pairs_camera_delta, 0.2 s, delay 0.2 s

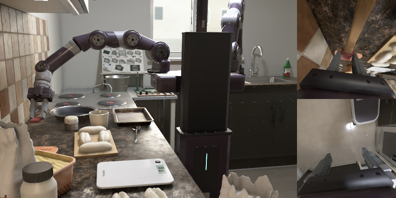R 543 -77 1824, 0 98 20, -99 3 -14, 94. L -465 71 1208, 2 91 -40, 100 1 5, 35. Base. Camera 407, 0 -98 -20

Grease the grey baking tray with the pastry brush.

R: position x=+0 y=+0 z=+0 | L: position x=-1 y=-3 z=+5 rotation rx=+0.6 ry=+2.5 rz=-0.1 grip=-10 | base forward=+0 left=+0 turn_left=+0.0
